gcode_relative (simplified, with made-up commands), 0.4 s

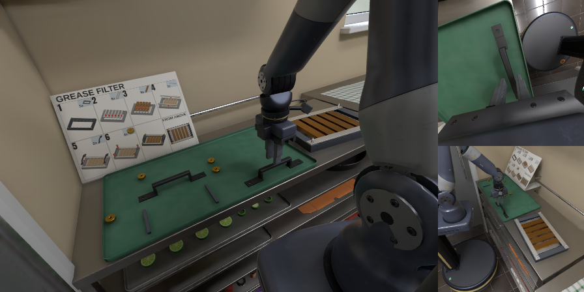R 394 42 66, 0 0 -100, -96 -29 0, 22. Base. Camera -65 244 417, 85 -9 -52, -17 -98 -10

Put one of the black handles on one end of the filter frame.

G91 G1 X0.4 Y-1.3 Z-3.8
